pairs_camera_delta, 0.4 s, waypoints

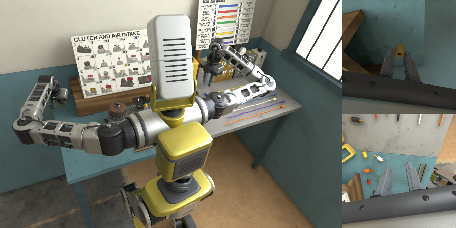R 192 -167 1257, -10 72 68, 70 54 -47, 27. L -568 -62 1244, -10 37 92, -99 -8 -8, 18. Base. Camera 1696, 10 -72 -68

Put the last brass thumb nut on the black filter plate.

R: position x=+0 y=-1 z=+1 | L: position x=+66 y=+30 z=-80 rotation rx=+0.5 ry=-4.1 rz=-4.7 grip=-17 | base forward=+1 left=+0 turn_left=+0.0
